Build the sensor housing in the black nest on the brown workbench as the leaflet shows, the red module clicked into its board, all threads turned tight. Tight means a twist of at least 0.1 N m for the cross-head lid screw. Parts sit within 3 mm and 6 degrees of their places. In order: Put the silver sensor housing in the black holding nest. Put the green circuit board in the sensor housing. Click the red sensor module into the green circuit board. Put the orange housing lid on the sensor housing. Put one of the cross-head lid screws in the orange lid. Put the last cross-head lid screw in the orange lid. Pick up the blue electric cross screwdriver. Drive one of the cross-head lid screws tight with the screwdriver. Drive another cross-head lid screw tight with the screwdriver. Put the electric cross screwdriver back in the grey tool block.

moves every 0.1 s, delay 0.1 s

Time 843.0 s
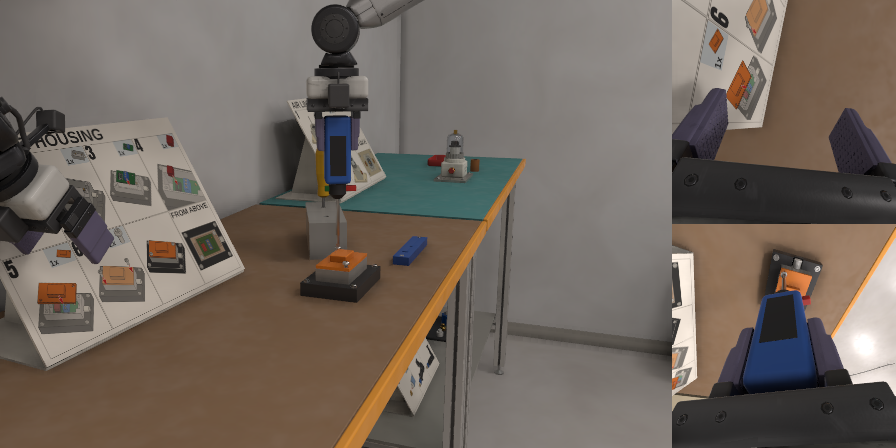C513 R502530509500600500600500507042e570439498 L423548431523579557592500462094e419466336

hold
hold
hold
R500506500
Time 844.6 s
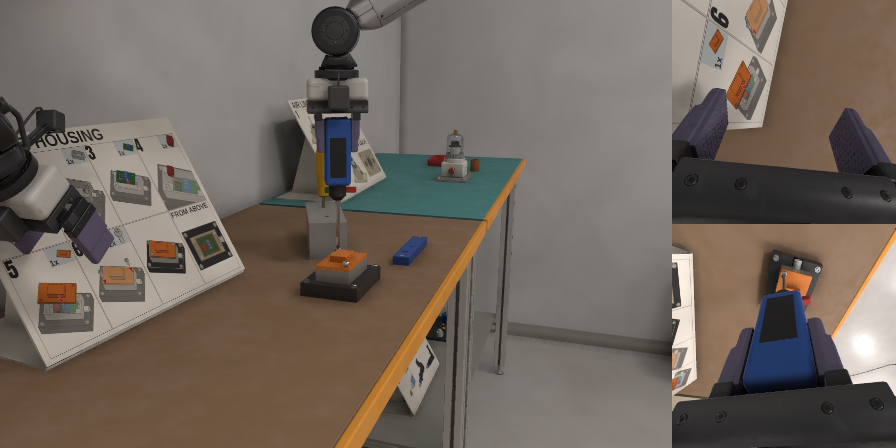C513 R502531509500600500600500507042e569440498 L423548431523579557592500462094e419466336

hold
hold
R501505499
hold
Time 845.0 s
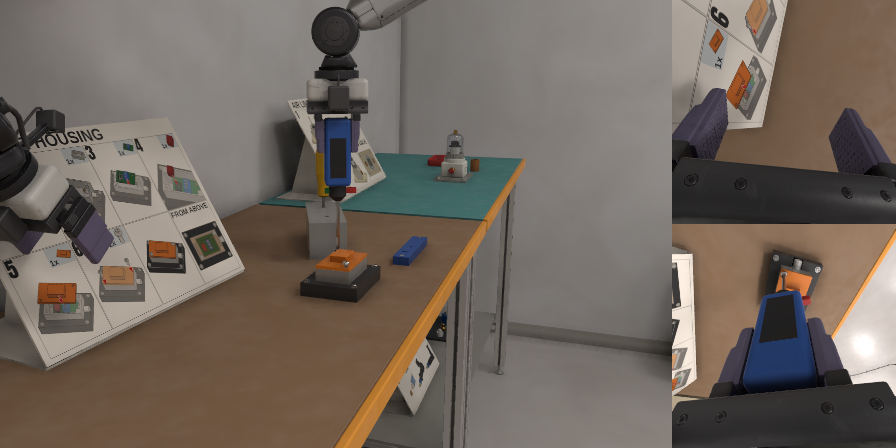C513 R502531509500600500600500507042e569440498 L423548431523579557592500462094e419466336

hold
hold
hold
hold
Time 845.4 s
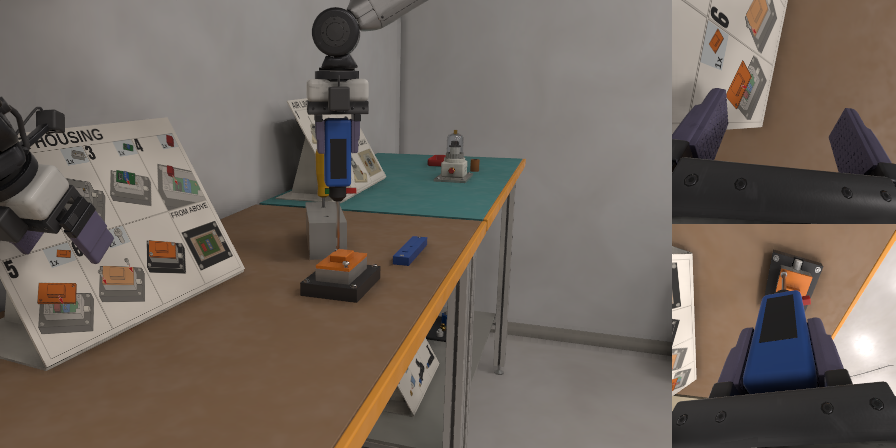C513 R502531509500600500600500507042e569440498 L423548431523579557592500462094e419466336

hold
R500504500
hold
hold
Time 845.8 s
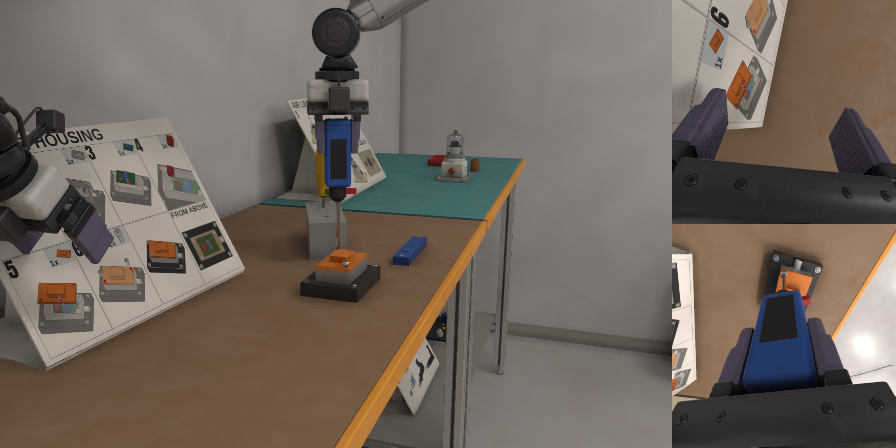C513 R502531509500600500600500507042e569440498 L423548431523579557592500462094e419466336

R500505499
hold
hold
hold
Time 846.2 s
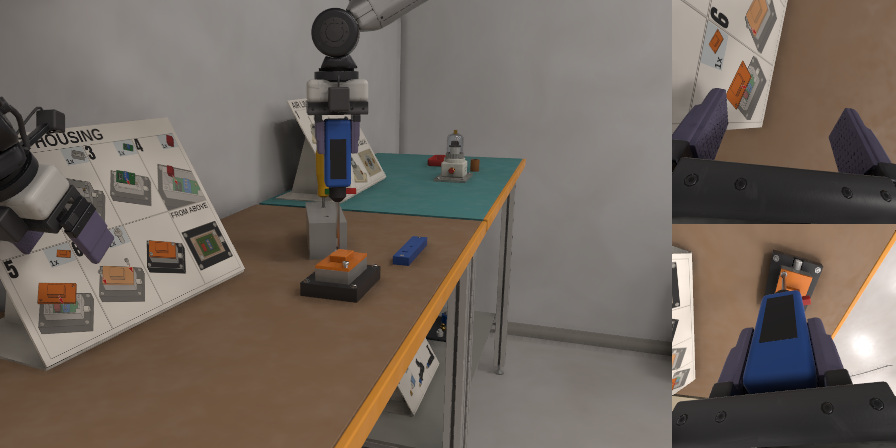C513 R502531509500600500600500508042e569440498 L423548431523579557592500462094e419466336

hold
hold
hold
hold
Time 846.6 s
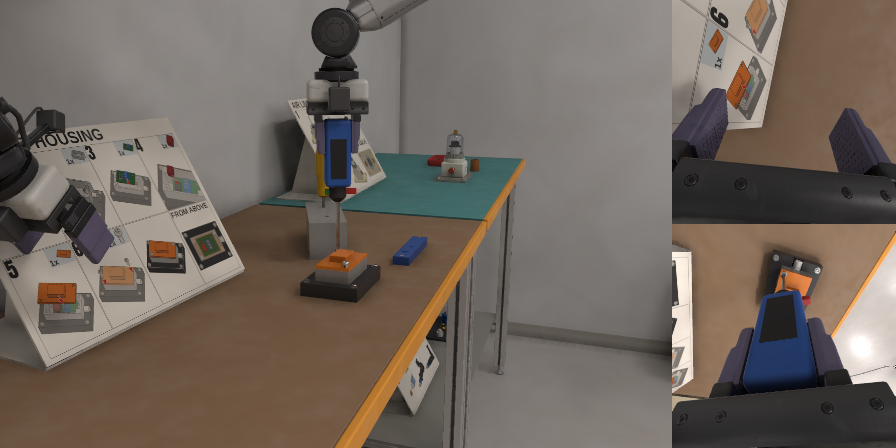C513 R502531509500600500600500510042e569440498 L423548431523579557592500462094e419466336

hold
R500503500501499500500
R500501499501496500500
R501500499501496500500
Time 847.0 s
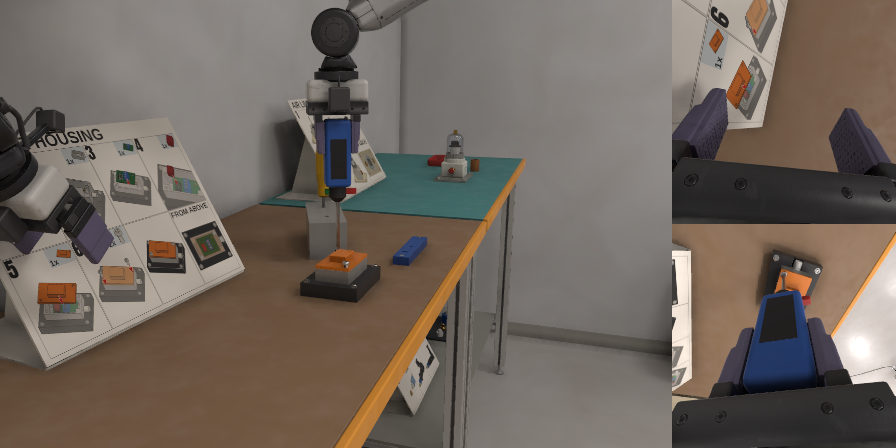C513 R502531509500600500599500511042e569440499 L423548431523579557592500462094e419466336

R501499500
R500497501e500495502
R500493500
R500486499
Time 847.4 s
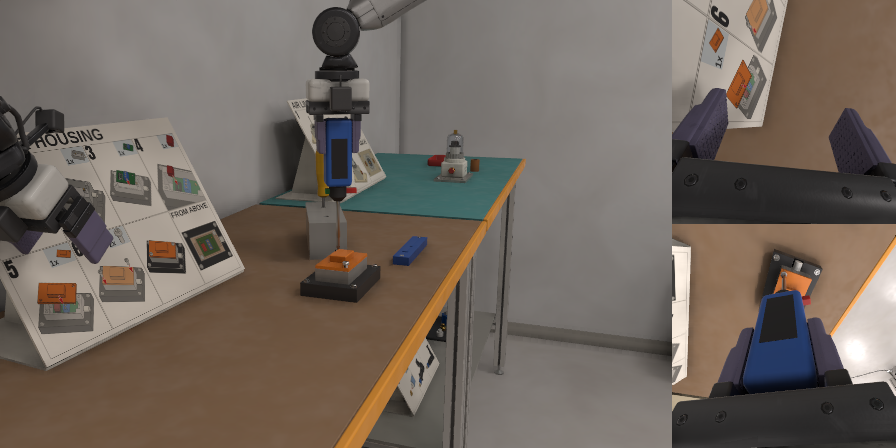C513 R502530509500600501599500514042e569439499 L423548431523579557592500462094e419466336

R501482495
R503485482500502500500
R505492468499503500500
R506498462499503500500
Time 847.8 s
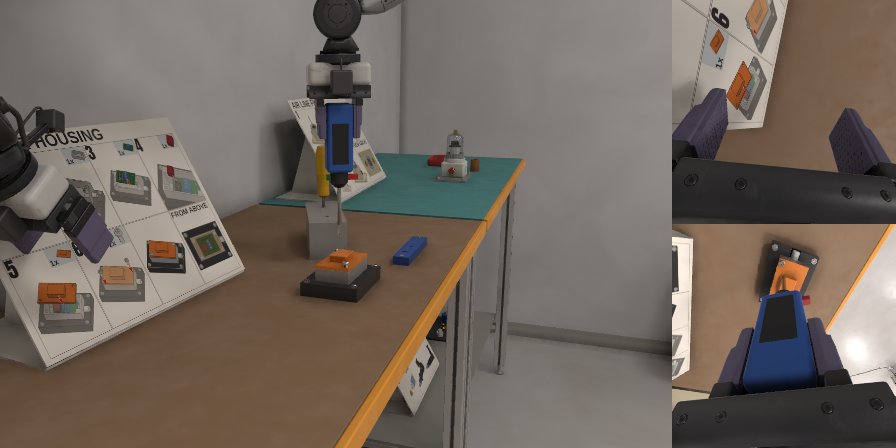C513 R503524504500600501599499512042e572436497 L423548431523579557592500462094e419466336

R505500465500503500500
R504502472500503500500
R503504478
R502507488500501500500
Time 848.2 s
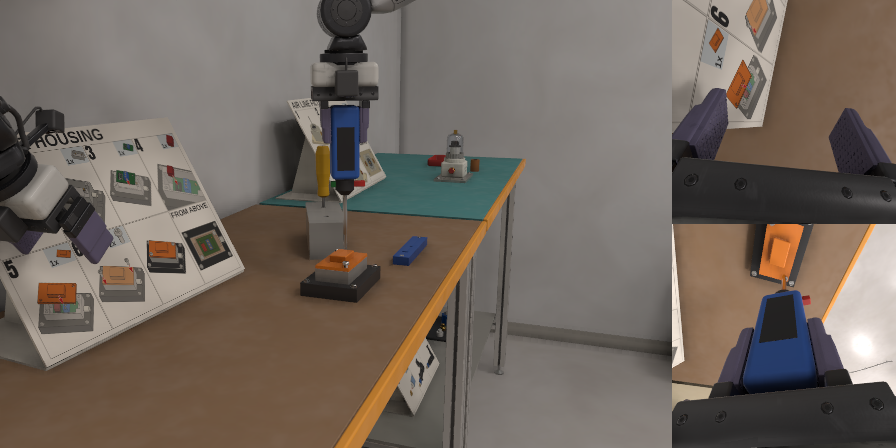C513 R505525490500600501600500508042e576439492 L423548431523579557592500462094e419466336

R501508496
R500506500
hold
hold
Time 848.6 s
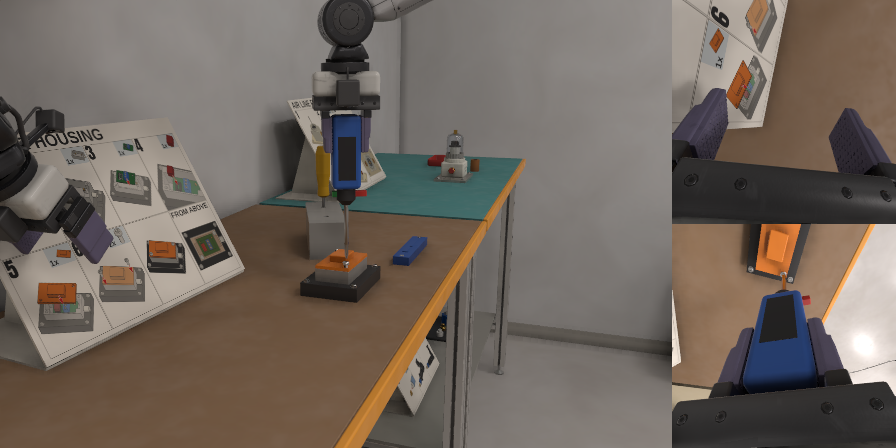C513 R505528487500600501600500507042e576441491 L423548431523579557592500462094e419466336

hold
R500500500
R500501500
R500502500
R500502500
R500502500
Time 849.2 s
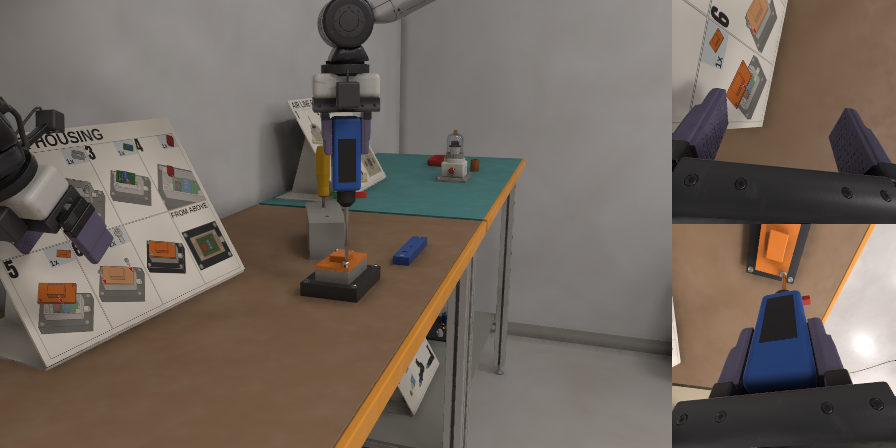C513 R505529487500600501600500507042e575441491 L423548431523579557592500462094e419466336

hold
R500500501
hold
hold
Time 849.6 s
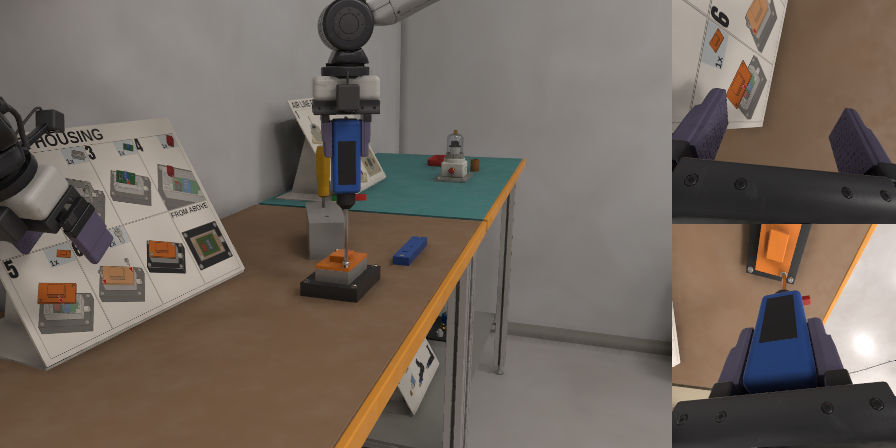C513 R505529487500600501600500507042e575442491 L423548431523579557592500462094e419466336

R500500500
hold
R500502500
R500504500
R501505501
R501506500
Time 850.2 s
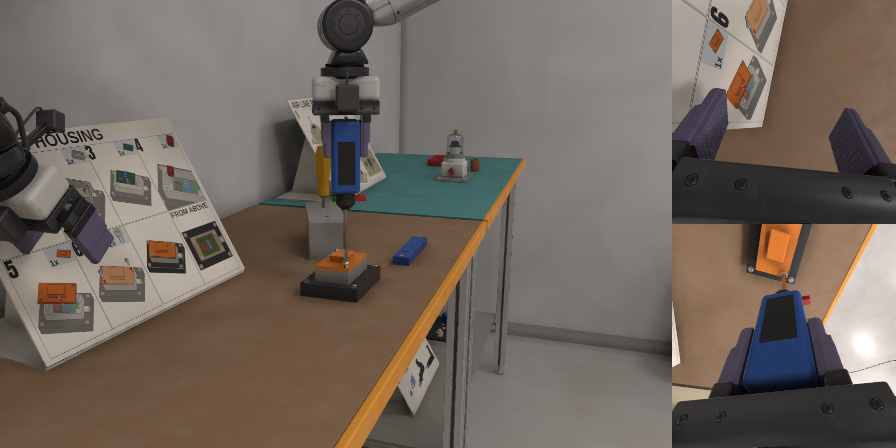C513 R505530487500600500600500508042e575442492 L423548431523579557592500462094e419466336

hold
hold
R500506500
hold
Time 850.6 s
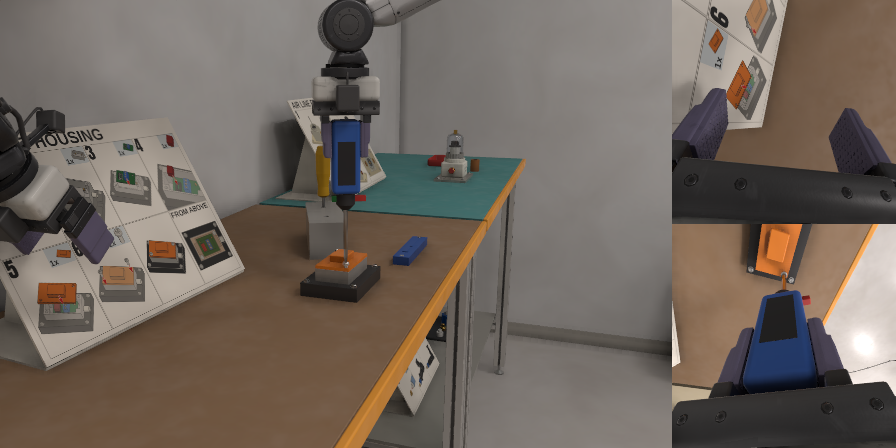C513 R505530488500600500600500508042e575442492 L423548431523579557592500462094e419466336

hold
R501506500
hold
R501506500
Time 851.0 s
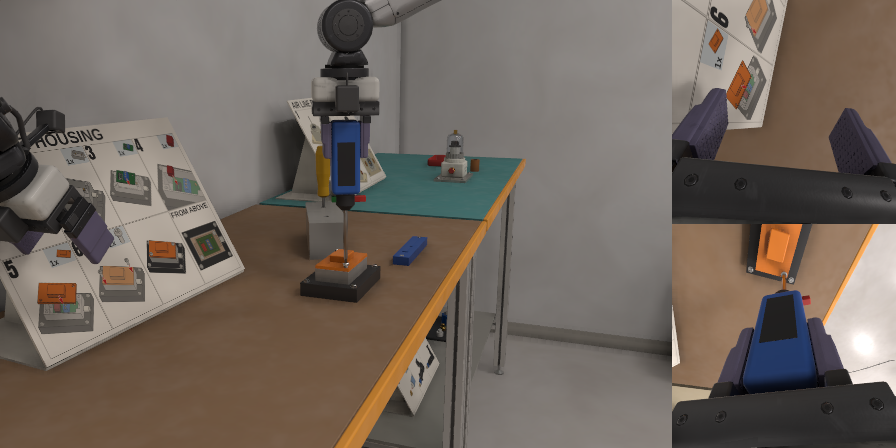C513 R505530488500600500600500508042e575442492 L423548431523579557592500462094e419466336

hold
hold
hold
hold
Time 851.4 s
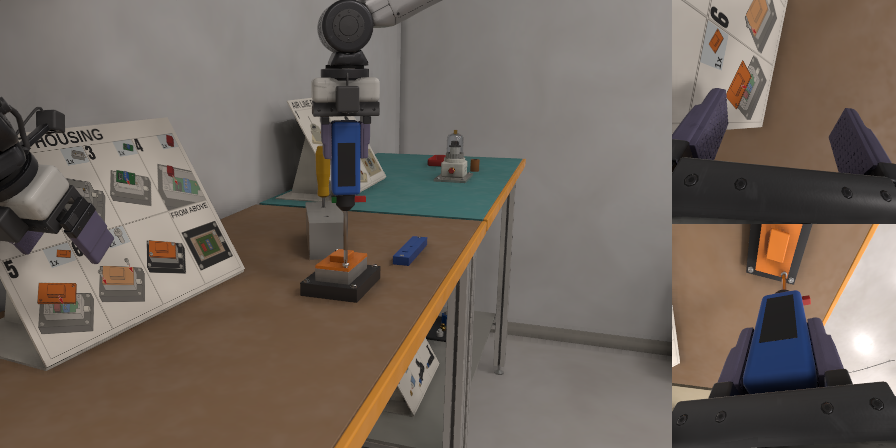C513 R505530488500600500600500508042e575442492 L423548431523579557592500462094e419466336

R500506500
hold
R501506500
hold
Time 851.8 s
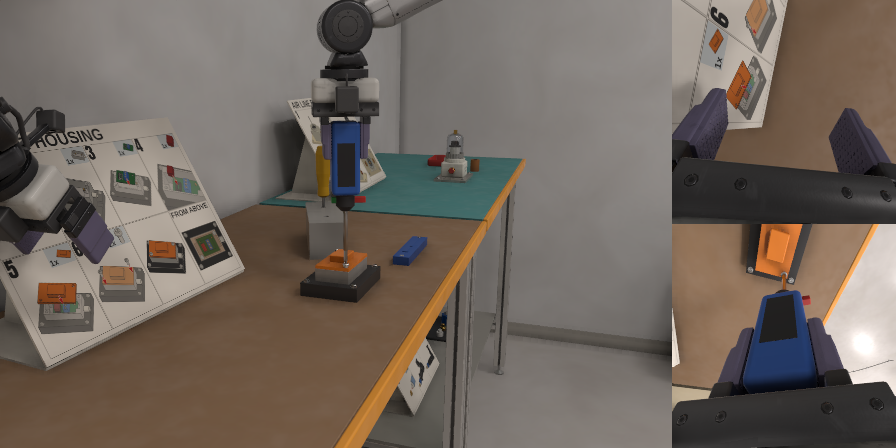C513 R505530488500600500600500508042e575442492 L423548431523579557592500462094e419466336

hold
hold
hold
hold
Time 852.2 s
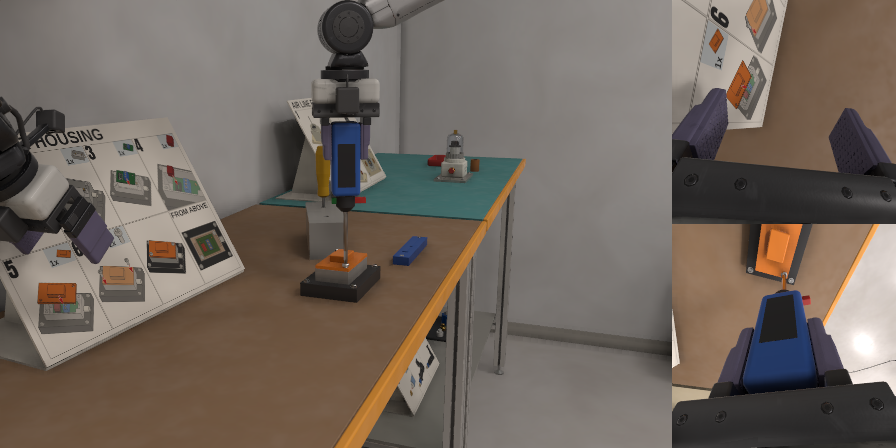C513 R505530488500600500600500508042e575442492 L423548431523579557592500462094e419466336

hold
R501505500
hold
R500505500
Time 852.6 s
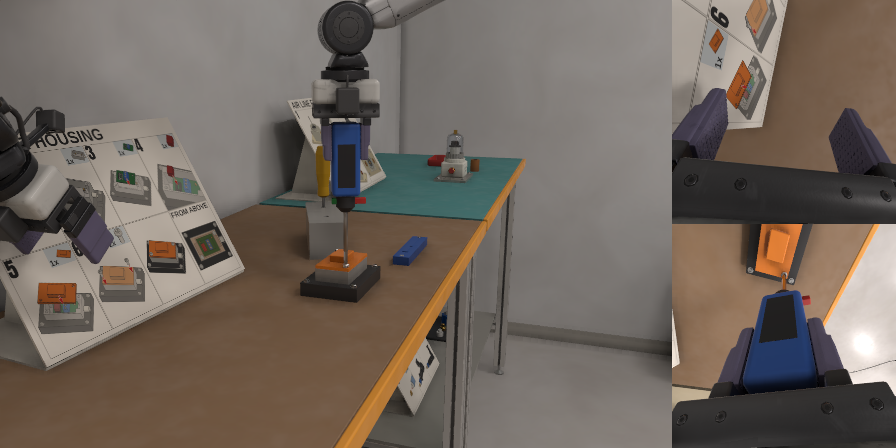C513 R505531488500600500600500508042e575442492 L423548431523579557592500462094e419466336

hold
R501505500
R501505500
hold
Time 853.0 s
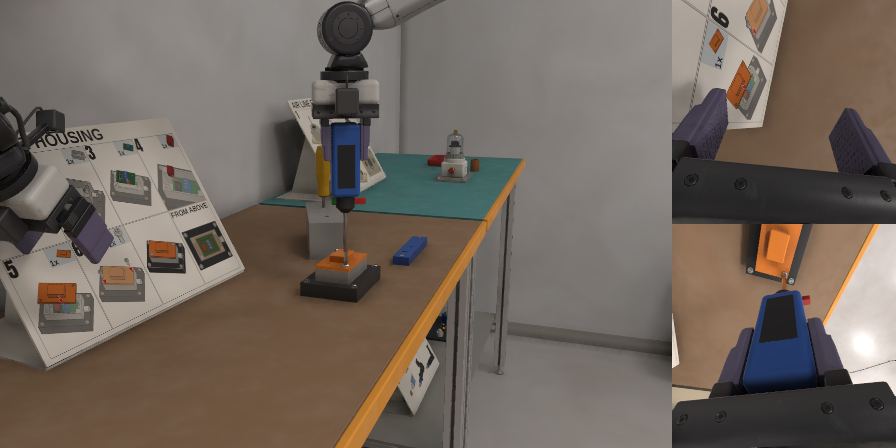C513 R505531488500600500600500508042e575443492 L423548431523579557592500462094e419466336

hold
R501505500
hold
hold
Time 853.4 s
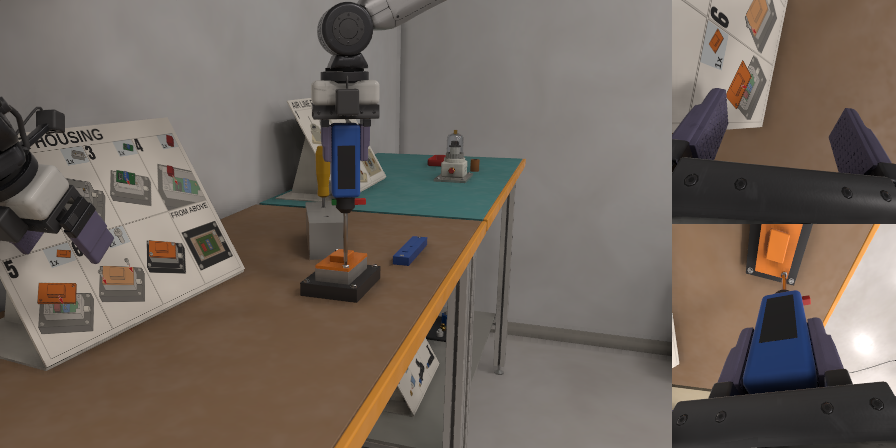C513 R505531488500600500600500508042e575443492 L423548431523579557592500462094e419466336

hold
hold
R501505500
hold
